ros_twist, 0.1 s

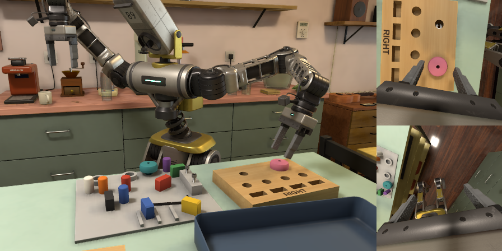R 358 -186 324, 0 0 -100, 0 -100 0, 110. L 126 509 93, 30 -28 -91, -69 -73 0, 68. Base. Camera 1003 766 408, -80 -54 -27, -56 83 1

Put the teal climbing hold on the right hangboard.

right_twist: {linear: {x: 0.000, y: 0.000, z: 0.000}, angular: {x: 0.00, y: 0.00, z: 0.00}}
right_gripper: {position: 0.110}
left_twist: {linear: {x: 0.051, y: 0.012, z: 0.011}, angular: {x: 0.39, y: 0.33, z: -0.38}}
left_gripper: {position: 0.068}
cmd_vel: {linear: {x: 0.000, y: 0.000}, angular: {z: 0.00}}
